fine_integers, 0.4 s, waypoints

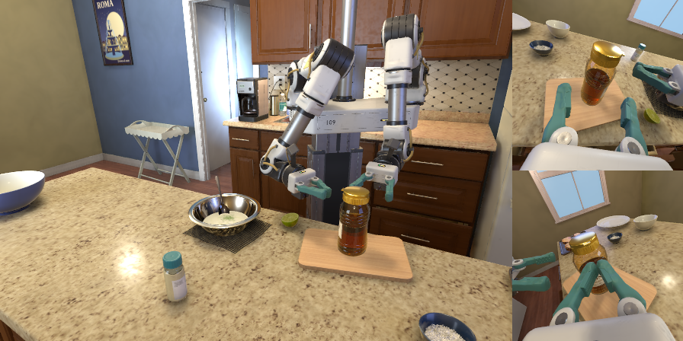R 501 -221 139, 85 52 -10, 52 -85 0, 0. L 487 -102 130, 71 -63 -32, -66 -75 1, 72. Camera 1174 -409 442, -94 4 -33, 6 100 -3
50074,-22101,13911,-20108,-5647,-18217,0,48742,-10211,13008,21120,-7964,15173,7200

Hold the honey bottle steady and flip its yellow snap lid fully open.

50802,-23124,14176,-18445,-6321,-18416,0,49328,-12039,12138,21627,-7169,15691,7200
